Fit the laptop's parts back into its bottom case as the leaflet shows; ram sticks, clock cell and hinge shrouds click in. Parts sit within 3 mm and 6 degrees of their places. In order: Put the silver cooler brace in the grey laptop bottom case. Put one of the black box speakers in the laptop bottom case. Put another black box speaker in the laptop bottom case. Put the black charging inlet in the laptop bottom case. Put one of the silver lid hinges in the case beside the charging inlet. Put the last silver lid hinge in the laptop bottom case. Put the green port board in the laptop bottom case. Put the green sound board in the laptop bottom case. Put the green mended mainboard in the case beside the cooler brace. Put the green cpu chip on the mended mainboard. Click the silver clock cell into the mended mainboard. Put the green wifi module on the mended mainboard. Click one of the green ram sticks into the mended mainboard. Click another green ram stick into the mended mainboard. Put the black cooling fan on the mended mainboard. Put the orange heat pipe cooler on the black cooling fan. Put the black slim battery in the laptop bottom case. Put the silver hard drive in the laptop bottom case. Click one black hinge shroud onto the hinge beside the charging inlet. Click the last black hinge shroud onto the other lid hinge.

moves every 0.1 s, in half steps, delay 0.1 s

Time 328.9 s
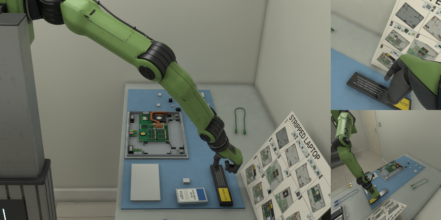C529 R559724547482596520598516508019t515523624i515571625m506544574r490540566e498618528

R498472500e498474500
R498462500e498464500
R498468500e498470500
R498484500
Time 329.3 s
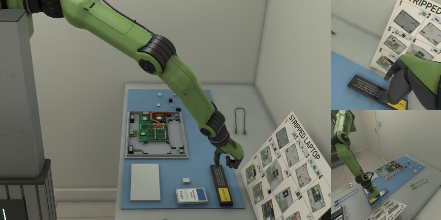C529 R559718547483596520598516508019t515523624i515571625m506544574r490540566e498612528

hold
hold
hold
hold
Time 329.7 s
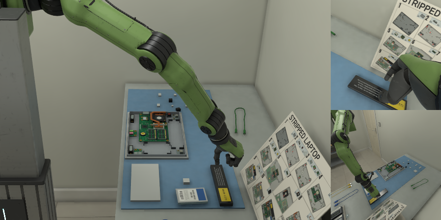C529 R559718547482596520598516508019t515523624i515571625m506544574r490540566e498611528

R498510500498496496500
R498526498496494490500
R498544496497498486500
R498554496497502484500
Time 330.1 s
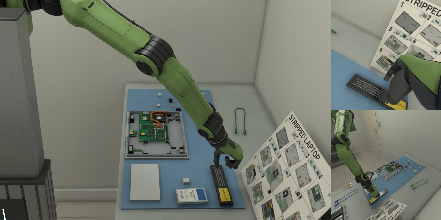C529 R559721546486597518599512510019t515523624i515571625m506544574r490540566e497614527

R496550498497504488500
R494538500498504492500
R496520500500504496500
R498510500
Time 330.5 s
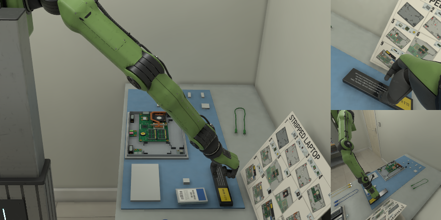C529 R559731546494598517600505507019t515523624i515571625m506544574r490540566e490628530

hold
hold
hold
R502506504500500498500
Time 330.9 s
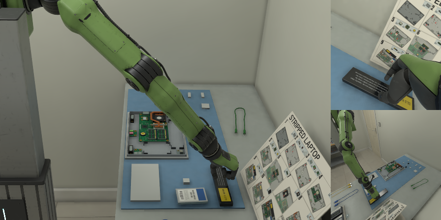C529 R559732546494598518600505507019t515523624i515571625m506544574r490540566e490629530

R502514508500500496500
R500520506502500496500
R500520502502500496500
R498516500
